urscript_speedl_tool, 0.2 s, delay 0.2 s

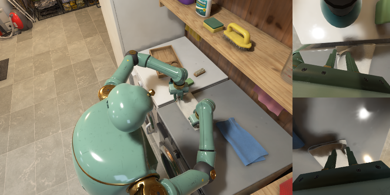R 190 947 572, -8 98 19, -93 0 -37, 30. L 108 949 765, -1 100 0, 100 1 9, 30. Base. Camera 1831, -8 77 64, 99 10 0

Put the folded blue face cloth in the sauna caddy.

speedl(in_tool([-0.001, -0.023, -0.134, 0.04, 0.00, 0.22]), a=5) # right
rq_move(173) # right
speedl(in_tool([-0.011, 0.012, -0.136, -0.02, -0.02, -0.24]), a=5) # left
rq_move(175) # left
set_base([0.000, 0.000, 0.00])
